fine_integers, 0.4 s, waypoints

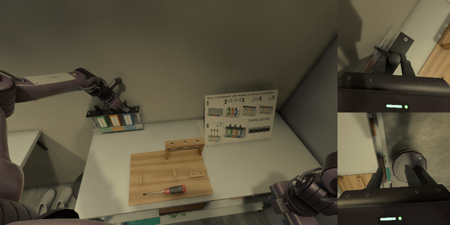R 326 -277 230, 2 -4 -100, -92 -38 0, 50. L 630 410 216, 37 -29 -88, -62 -78 0, 31. Base. Head 16 47. Camera 135 22 808, 65 19 -73, 28 -96 0
32635,-27738,23043,25912,-17355,624,5018,62965,40951,21612,27399,-9513,6862,3104,0,0,0,2798,8197

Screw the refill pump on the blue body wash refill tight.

32511,-27723,23079,25911,-17356,634,5018,62770,41020,21620,27274,-9929,6749,4304,-7,7,1,2798,8197
